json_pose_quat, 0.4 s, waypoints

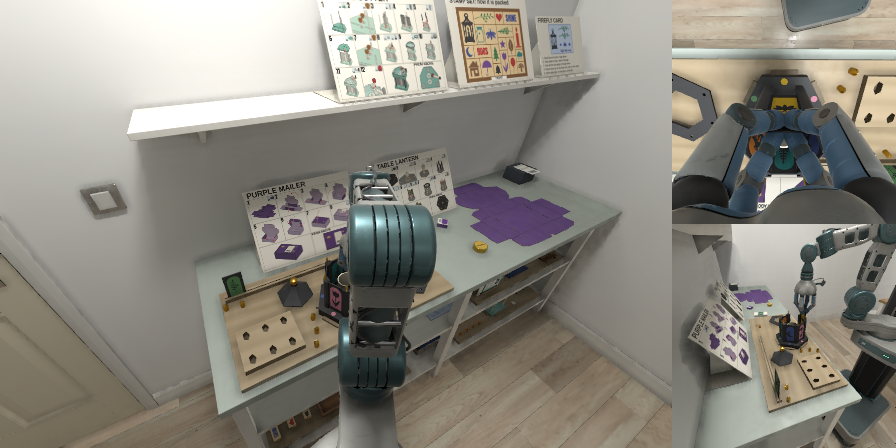R 376 -279 199, 0 1 -100, 84 55 0, 4, tips 0 -11 157, 12 0 157, 0 12 156, -11 0 157. Base. Camera 8 107 752, 63 -52 -58, -64 -77 0
{"arm": {"position": [0.376, -0.279, 0.199], "rotation": [0.003, -0.475, -0.880, -0.001], "gripper": 0.004, "thumb": [0.000, -0.011, 0.157], "index": [0.012, 0.000, 0.157], "middle": [0.000, 0.012, 0.156], "ring": [-0.011, 0.000, 0.157]}, "base": [0.000, 0.000, 0.000]}

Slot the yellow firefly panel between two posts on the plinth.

{"arm": {"position": [0.375, -0.279, 0.156], "rotation": [0.002, -0.475, -0.880, -0.001], "gripper": 0.000, "thumb": [0.001, 0.000, 0.151], "index": [0.001, 0.002, 0.151], "middle": [0.004, 0.000, 0.149], "ring": [0.006, 0.002, 0.147]}}
